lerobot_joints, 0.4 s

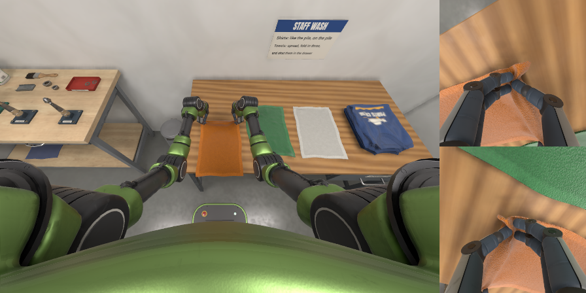R joints -8 27 68 17 -59 153, 690 -111 874, 0 0 -100, -86 -51 0, 0, tips 0 -9 143, 12 9 145, -12 8 145. L joints -9 27 69 16 -58 155, 688 103 874, 0 0 -100, 87 -50 0, 0, tips 0 7 142, 12 -8 144, -12 -8 145. Torso joints 678. Base. Head 0 63. Camera 99 0 1663, 45 0 -89, 0 -100 0
{"right_j1.pos": -7.7, "right_j2.pos": 27.3, "right_j3.pos": 68.2, "right_j4.pos": 16.9, "right_j5.pos": -58.5, "right_j6.pos": 153.3, "right_grip.pos": 0, "right_thumb_x.pos": 0.0, "right_thumb_y.pos": -8.9, "right_thumb_z.pos": 142.7, "right_index_x.pos": 11.5, "right_index_y.pos": 9.0, "right_index_z.pos": 144.7, "right_middle_x.pos": -11.5, "right_middle_y.pos": 8.4, "right_middle_z.pos": 144.6, "left_j1.pos": -8.7, "left_j2.pos": 27.1, "left_j3.pos": 68.5, "left_j4.pos": 15.7, "left_j5.pos": -58.3, "left_j6.pos": 155.1, "left_grip.pos": 0, "left_thumb_x.pos": 0.0, "left_thumb_y.pos": 6.7, "left_thumb_z.pos": 141.8, "left_index_x.pos": 11.5, "left_index_y.pos": -8.0, "left_index_z.pos": 144.3, "left_middle_x.pos": -11.5, "left_middle_y.pos": -8.3, "left_middle_z.pos": 144.6, "t1.pos": 677.9, "forward.pos": 0.0, "left.pos": 0.0, "turn_left.pos": 0.0, "pan.pos": -0.1, "tilt.pos": 63.0}

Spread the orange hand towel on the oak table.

{"right_j1.pos": -7.8, "right_j2.pos": 26.9, "right_j3.pos": 69.1, "right_j4.pos": 16.7, "right_j5.pos": -58.9, "right_j6.pos": 153.5, "right_grip.pos": 0, "right_thumb_x.pos": 0.0, "right_thumb_y.pos": 8.8, "right_thumb_z.pos": 133.4, "right_index_x.pos": 11.5, "right_index_y.pos": -5.3, "right_index_z.pos": 138.6, "right_middle_x.pos": -11.5, "right_middle_y.pos": -6.5, "right_middle_z.pos": 137.6, "left_j1.pos": -8.7, "left_j2.pos": 26.7, "left_j3.pos": 69.6, "left_j4.pos": 15.6, "left_j5.pos": -58.7, "left_j6.pos": 155.2, "left_grip.pos": 0, "left_thumb_x.pos": 0.0, "left_thumb_y.pos": -9.8, "left_thumb_z.pos": 132.8, "left_index_x.pos": 11.5, "left_index_y.pos": 5.5, "left_index_z.pos": 138.1, "left_middle_x.pos": -11.5, "left_middle_y.pos": 4.8, "left_middle_z.pos": 138.2, "t1.pos": 677.9, "forward.pos": 78.3, "left.pos": -1.0, "turn_left.pos": 0.0, "pan.pos": -0.1, "tilt.pos": 63.0}
